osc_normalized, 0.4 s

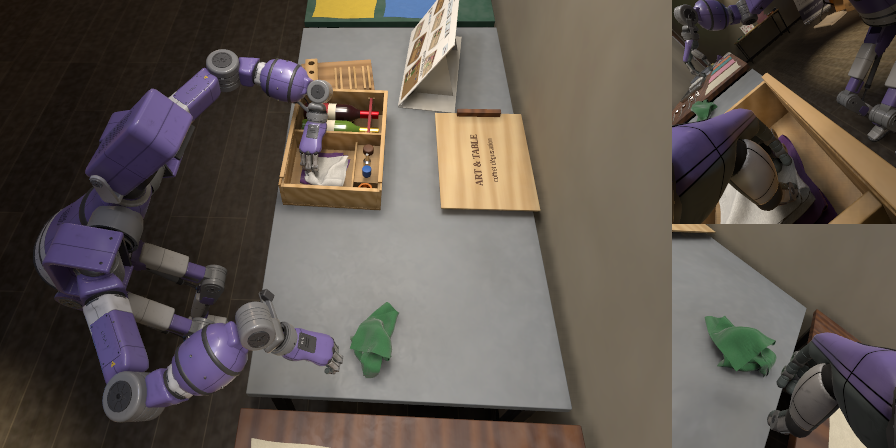R 596 -325 132, 0 0 -100, 100 0 0, 30, tips 15 24 124, 21 69 125, 4 69 125, -12 70 122. L 491 321 32, -1 -6 -100, 15 99 -7, 22, tips 15 -29 124, 21 -66 125, 4 -66 125, -13 -66 121. Base. Camera 714 -688 1202, -9 56 -83, 100 9 -4

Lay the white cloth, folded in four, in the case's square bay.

[0.000, 0.000, 0.000, 0.000, 0.000, 0.000, 0.38, 0.000, 0.000, 0.000, 0.000, 0.000, 0.000, 0.000, 0.000, 0.000, 0.000, 0.000, 0.000, -0.003, -0.040, 0.001, 0.000, 0.000, 0.000, 0.06, -0.001, 0.060, -0.003, 0.000, -0.048, 0.000, 0.000, -0.031, -0.001, 0.001, -0.034, 0.000, 0.000, 0.000, 0.000]
